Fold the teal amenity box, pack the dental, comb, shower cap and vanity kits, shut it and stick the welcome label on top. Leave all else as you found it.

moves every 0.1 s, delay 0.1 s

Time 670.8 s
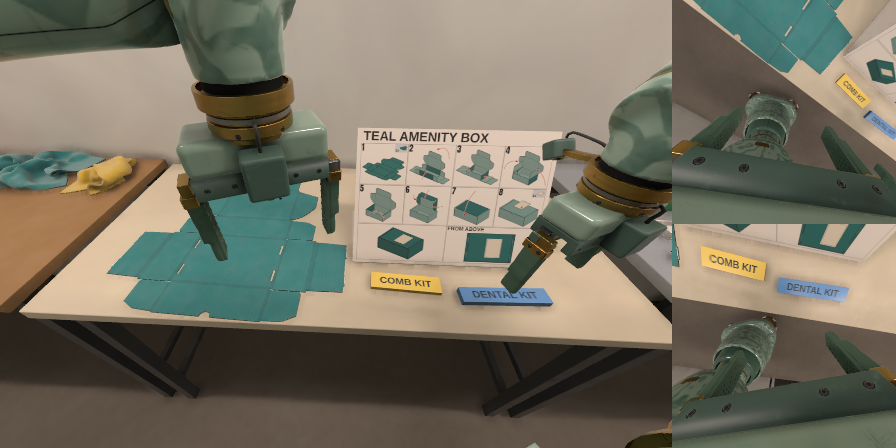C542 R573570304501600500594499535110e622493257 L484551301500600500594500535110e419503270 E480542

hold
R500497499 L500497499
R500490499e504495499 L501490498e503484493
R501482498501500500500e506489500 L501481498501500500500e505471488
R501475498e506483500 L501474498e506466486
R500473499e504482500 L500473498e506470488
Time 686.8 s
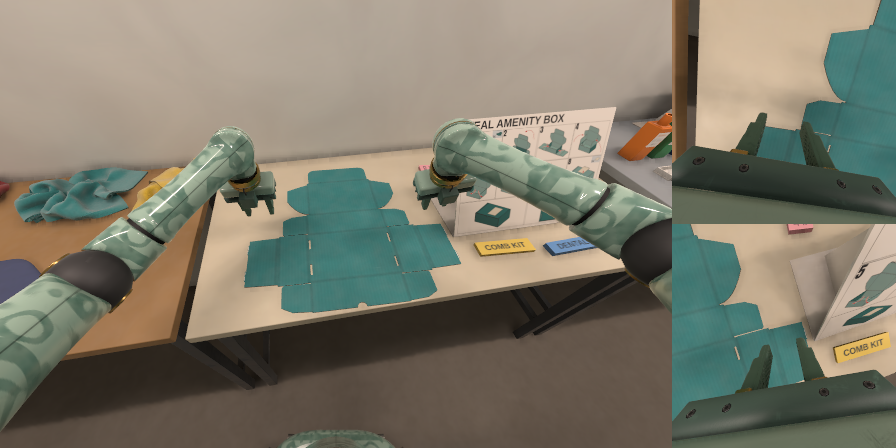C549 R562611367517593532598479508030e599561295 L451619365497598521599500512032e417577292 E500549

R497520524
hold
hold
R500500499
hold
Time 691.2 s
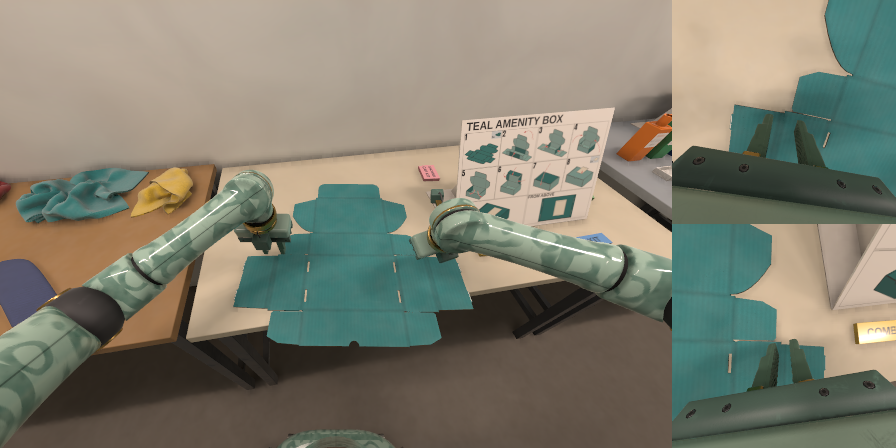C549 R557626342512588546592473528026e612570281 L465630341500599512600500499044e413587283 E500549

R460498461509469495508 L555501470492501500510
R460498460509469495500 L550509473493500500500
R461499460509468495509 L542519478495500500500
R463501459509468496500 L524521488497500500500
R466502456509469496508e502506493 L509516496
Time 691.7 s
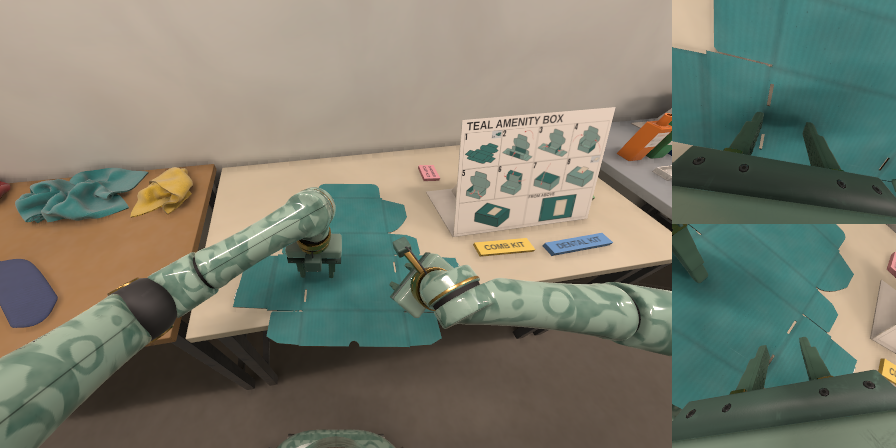C549 R536625321487579561559457568043e613574276 L491635327499600500600501499056e430588288 E500549

R472504453509469495500e504504492 L501509499
R477506451509469495509e506503490
R481508450509469496500e507503488
R483509453509471496500e506502490
R491515477505482498500
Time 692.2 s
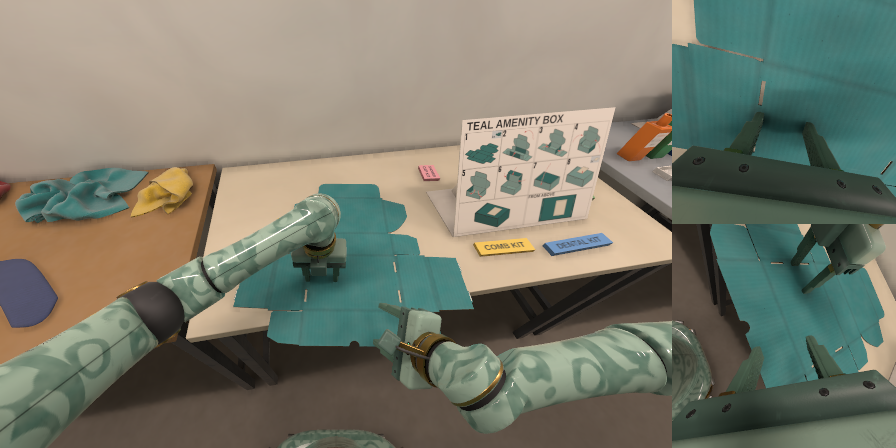C549 R522628294459571558510441580060e615577271 L492637327500600500600500499055e433590287 E500549

R500521504
R505525517500499500500
R506522518500500500494
R504510514
R501496510499500500492
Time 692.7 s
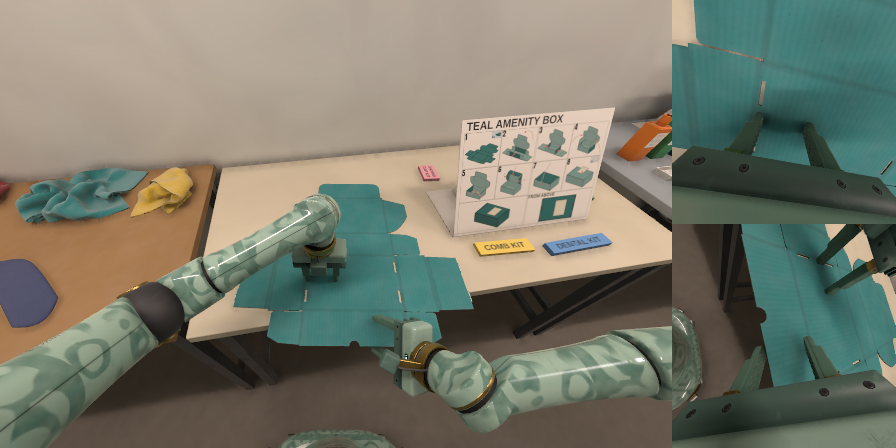C549 R523638297454569555501438579054e616577270 L492637328500600500600500499055e433590287 E500549

R501489505
R501485503498500500489
R500483502494500500500
R500482504490500500492e502479514
R500480507485500501500e502470519
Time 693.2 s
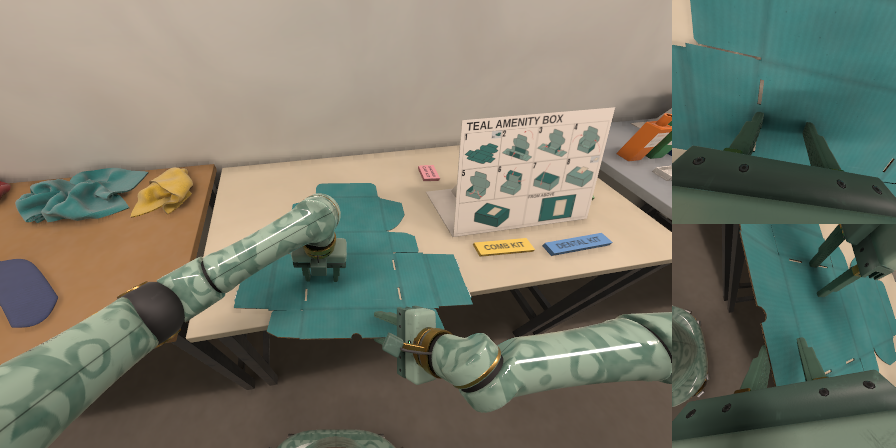C549 R523632298454573550500444583029e617572272 L492637328500600500600500499056e433590287 E500549

R501480511481500501493
R501482515477500500500
R500485519474500500495
R499490521473500500500
R497495522474500501500
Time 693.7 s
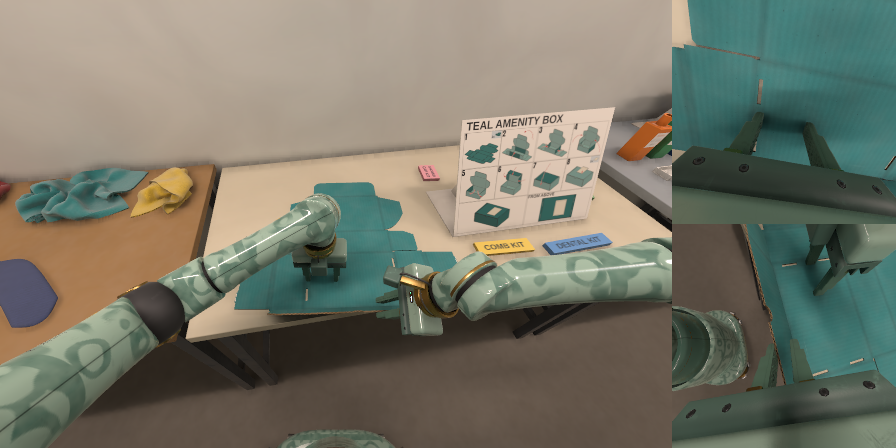C549 R524624305454587518500480598018e617554283 L492637328500600500600500499056e433590287 E500549

R489512516483500501500
R483527508494501501495
R487523501499501500500
R495509499500501500486
R499501497
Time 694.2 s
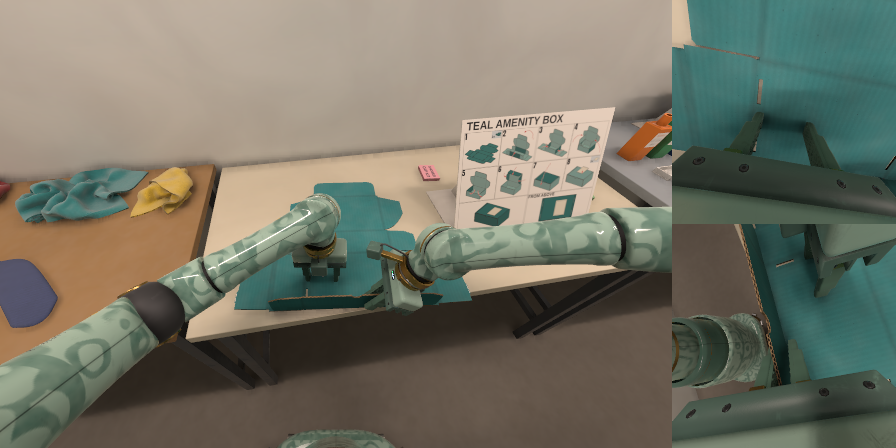C549 R519631310453588500501500600003e608552292 L492637328500600500600500499056e433590287 E500549

R500500495 L498502499
L498492499
R499500498 L497481499
R491500498 L490483499e489496502
R483501496 L482493498e485501496
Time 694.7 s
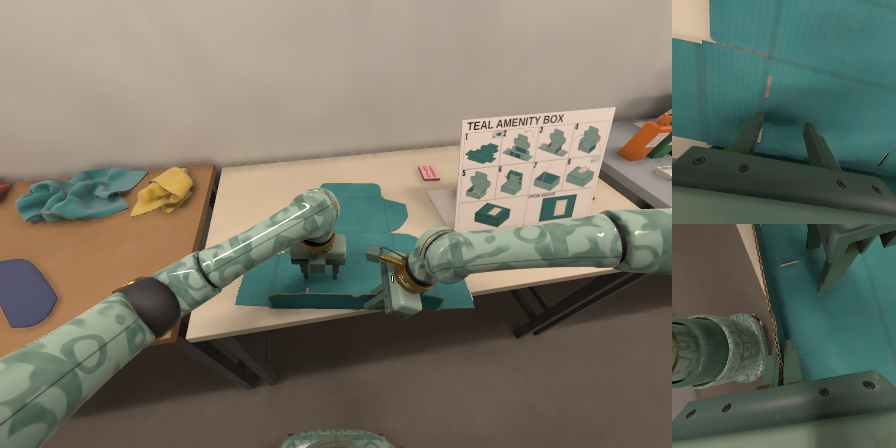C549 R518631309453588501501500600003e608552292 L491632327500600500600500499056e431588288 E500549

R479501496 L478500497
R479500496 L480500497
R487501497 L488500498
R495501498 L495500499
hold
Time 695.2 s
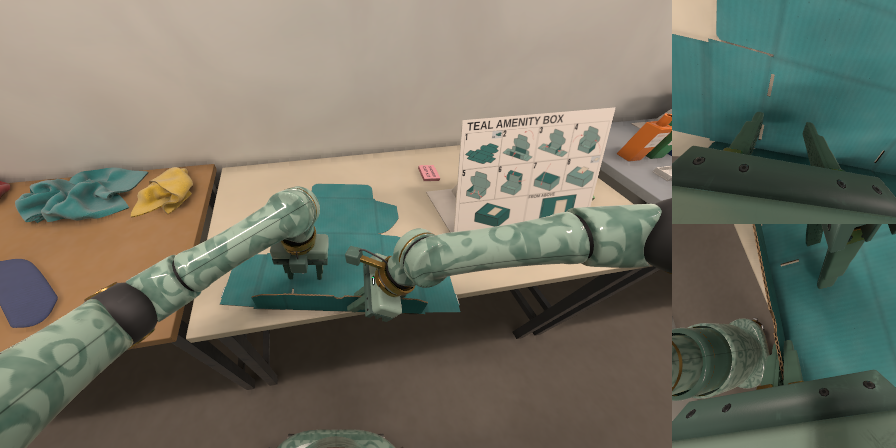C549 R510631308453588501502500600003e601554296 L483632326500600500600500499056e424589286 E500549

R500500499499499500500
L500500500
hold
R500501499
hold
hold
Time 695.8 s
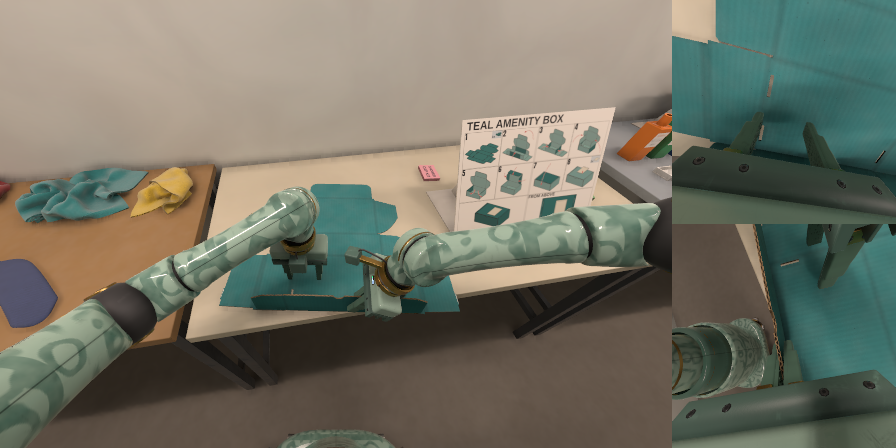C549 R510631308453588501501500600003e601554296 L482632326500600500600500499056e423588286 E500549

hold
R501496499500500505500 L490487518500500490478
R503492499500500510500 L479475538500500479460
R503490500500500513500e520501486 L469474547500500475477
R503491500500500514500 L464480547500500475484
L458490544500500475500
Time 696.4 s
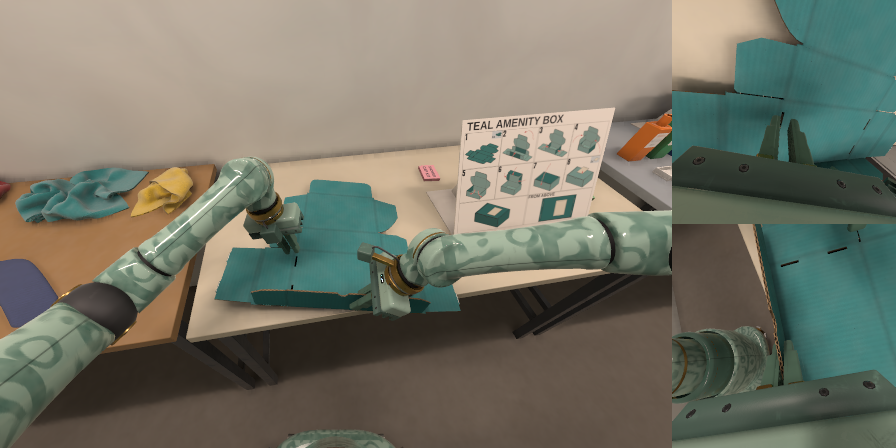C549 R511627308443582501501499600003e606554293 L473623341528596499596472499000e417586285 E500549

R501500500499500506500 L453501537500500475500e490499496
R499501499 L454518526500500476500
L465531515501500480500
L500532506501499488500
L532524501
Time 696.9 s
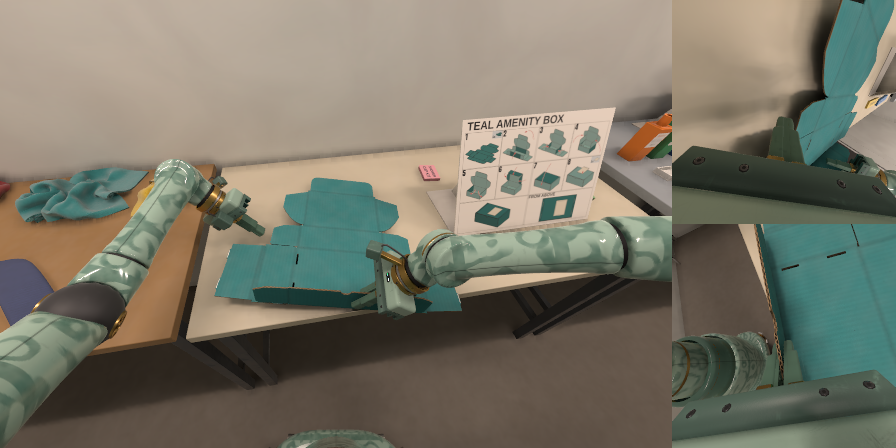C549 R512627308439579501501500600003e609554291 L452630355564577498577436499000e413585284 E500549

R499502499500500501500 L532506499
R498504499500500498500 L516489498500500500500
R496506499500500495500 L509482498
R496507498499499492500 L514484499500500501500
R497508499499499490500 L520489499501500505500
